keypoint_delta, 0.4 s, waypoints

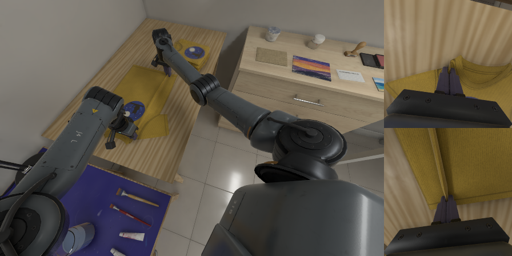R -145 572 640, 0 100 0, -95 0 31, 5. L -282 572 226, -1 100 1, -95 -1 31, 6. Base. Head -56 65. Camera 586, 0 90 43, 100 0 0

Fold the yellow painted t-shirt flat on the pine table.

R502487499496499500504500497 L500487499507500496497499499 B500500500
